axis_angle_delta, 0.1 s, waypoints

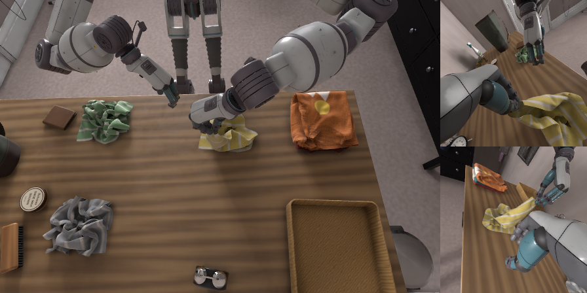R 475 -45 927, 0 0 -100, 62 79 0, 46, tips 21 25 153, 30 91 155, 6 91 154. L 643 127 988, -1 0 -100, -3 100 0, 0, tips 21 -48 154, 30 -63 155, 11 -63 156. Base. Camera 1000 196 1641, -41 -6 -91, -1 100 -6

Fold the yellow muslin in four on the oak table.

right position: -1.3 4.0 -1.2; rotation: -0.06 -0.01 1.00 2.5; gripper: 4.6; thumb: 0.0 0.0 0.0; index: 0.0 0.0 0.0; middle: 0.0 0.1 0.0
left position: 0.4 0.2 0.0; rotation: 0.39 -0.17 -0.91 1.0; thumb: 0.5 -4.1 -2.0; index: -0.2 2.3 -1.2; middle: -0.4 1.4 -0.8
base: 0.0 0.1 0.0
